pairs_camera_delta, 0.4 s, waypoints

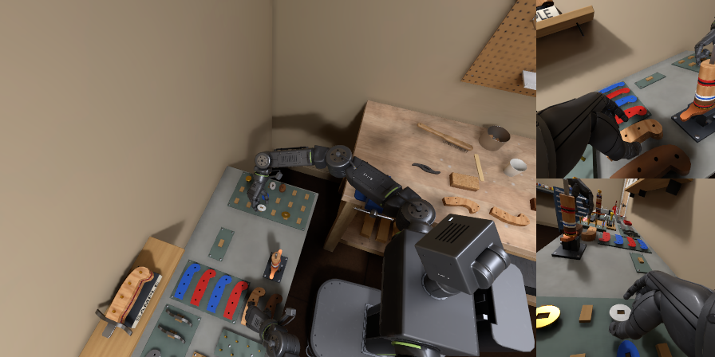R -27 116 1219, 28 75 60, -74 57 -37, 27, tips 13 12 104, 13 66 105, 6 37 62, -9 34 55, -18 33 50. L -27 425 957, 11 14 98, 93 34 -15, 24, tips 13 -14 104, 13 -64 106, 6 -36 62, -8 -34 55, -18 -33 50. Base. Camera 1122, -1 -51 -86

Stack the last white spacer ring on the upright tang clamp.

R: position x=+0 y=+7 z=+8 rotation rx=+0.1 ry=-0.1 rz=+0.0 grip=-8 thumb thumb_x=+0 thumb_y=+5 thumb_z=+0 index index_x=+0 index_y=-6 index_z=+0 middle middle_x=+0 middle_y=+0 middle_z=+0 ring ring_x=+0 ring_y=+0 ring_z=+0 little little_x=+0 little_y=+0 little_z=+0 | L: position x=+0 y=+0 z=+0 thumb thumb_x=+0 thumb_y=+0 thumb_z=+0 index index_x=+0 index_y=+0 index_z=+0 middle middle_x=+0 middle_y=+0 middle_z=+0 ring ring_x=+0 ring_y=+0 ring_z=-1 little little_x=+0 little_y=+0 little_z=+0 | base forward=+0 left=+0 turn_left=+0.0
